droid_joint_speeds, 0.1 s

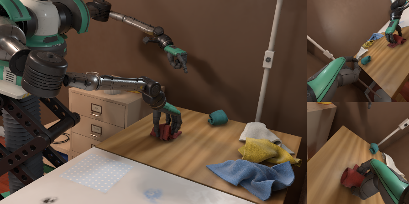R joints 82 32 -91 88 80 -40 -8, 547 5 199, 2 3 -100, 46 89 3, 33, tips 15 20 124, 21 68 125, 4 69 125, -13 63 122, -28 65 109. L joints 31 95 -36 104 138 -28 -56, 521 373 330, 28 -19 -94, -77 54 -34, 0, tips 33 -78 94, 29 -110 121, 6 -41 64, -10 -37 59, -22 -38 54. Torso joints 201. Base. Camera 748 -1023 670, -22 92 -33, 97 25 7

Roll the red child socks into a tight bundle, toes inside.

[0.00, -0.19, 0.00, -0.07, -0.14, -0.02, 0.19, 0.67, 0.000, 0.000, 0.000, 0.000, 0.000, 0.000, 0.000, 0.000, 0.000, 0.000, -0.015, 0.000, 0.000, 0.000, 0.000, 0.00, 0.01, -0.01, 0.02, 0.01, 0.01, 0.00, 1.00, 0.000, 0.000, 0.000, 0.000, 0.000, 0.000, 0.000, 0.000, 0.000, 0.000, 0.000, 0.000, 0.000, 0.000, 0.000, 0.001, 0.000, 0.000, 0.00]
